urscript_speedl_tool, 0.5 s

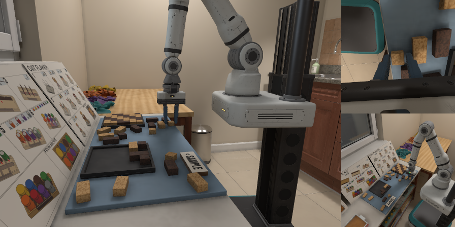R 3 244 896, 0 100 0, -98 -1 -19, 31. Camera 278, 0 23 97, 100 -1 0

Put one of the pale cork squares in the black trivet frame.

speedl(in_tool([-0.001, -0.001, 0.001, 0.00, 0.00, -0.02]), a=5)
rq_move(254)
